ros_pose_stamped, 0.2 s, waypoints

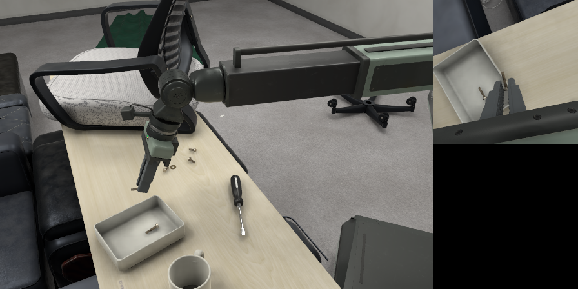R 792 481 92, 29 22 -93, 60 -80 0, 11. Camera 384 1069 693, 29 -77 -57, -94 -35 0
pose: {position: {x: 0.7915, y: 0.4813, z: 0.0921}, orientation: {x: -0.932, y: -0.311, z: -0.177, w: 0.058}}
gripper: {position: 0.0108}

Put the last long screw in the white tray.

pose: {position: {x: 0.7831, y: 0.5324, z: 0.0928}, orientation: {x: -0.928, y: -0.319, z: -0.180, w: 0.064}}
gripper: {position: 0.0000}
